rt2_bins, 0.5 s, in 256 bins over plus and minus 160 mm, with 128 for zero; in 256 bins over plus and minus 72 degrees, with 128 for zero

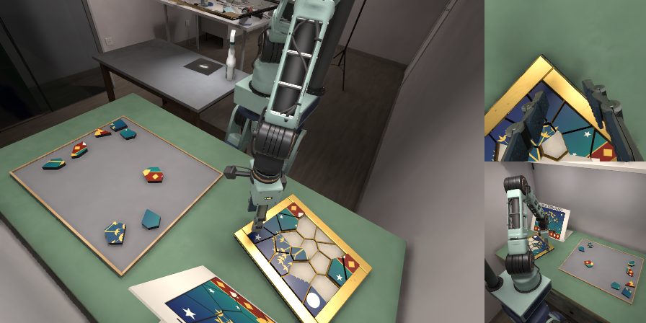R 421 214 70, 0 1 -100, -73 -68 -1, 53. Base. Camera 754 327 628, -62 -33 -71, -56 82 11

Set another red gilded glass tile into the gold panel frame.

0 132 29 128 128 128 134 158 128 128 128
